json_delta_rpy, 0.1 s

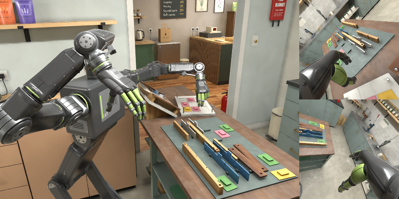R 360 -297 397, 0 0 -100, 100 0 0, 96, tips 15 -12 123, 21 106 124, 4 106 125, -13 107 122, -28 104 102. L 410 527 119, -1 0 -100, -45 89 0, 51, tips 15 -14 125, 23 -80 126, 7 -80 126, -10 -40 66, -21 -40 59. Base. Camera 700 -860 687, -39 85 -36, 91 41 -3

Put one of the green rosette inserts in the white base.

{"right": {"position": {"x": 0.0, "y": -0.4, "z": -0.1}}, "left": {"position": {"x": 9.6, "y": -21.8, "z": 1.9}, "rotation": {"roll": 0.3, "pitch": -0.1, "yaw": 0.6}}}
